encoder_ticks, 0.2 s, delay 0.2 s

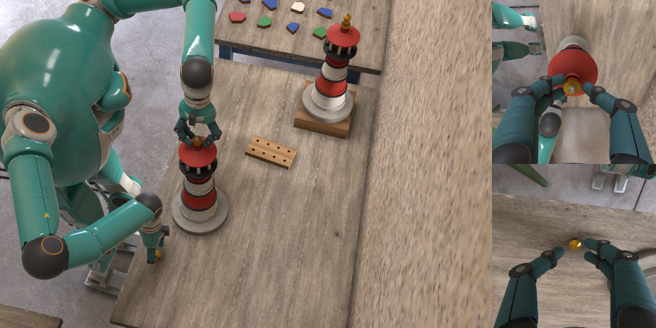R joints 74 80 -87 129 73 -65 -31, 333 -277 48, 0 0 -100, -18 98 0, 30, tips 0 -24 145, 12 23 146, -12 23 147. L joints 131 26 -86 77 -58 87 73, 413 -99 358, -1 -1 -100, 100 -6 -1, 26, tips 0 22 145, 12 -21 147, -12 -21 147. Torso joints 468. Base. Camera 683 -942 1504, -10 57 -82, 97 23 4
2889,2963,1058,3512,2875,1304,1690,30,0,-24,145,12,23,146,-12,23,147,3542,2342,1069,2921,1389,3038,2877,26,0,22,145,12,-21,147,-12,-21,147,468,0,0,2048

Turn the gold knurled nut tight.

2889,2964,1059,3513,2875,1303,1691,29,0,-24,145,12,23,146,-12,23,147,3609,2350,966,2931,1480,2972,3417,26,0,22,145,12,-21,147,-12,-21,147,468,0,0,2048
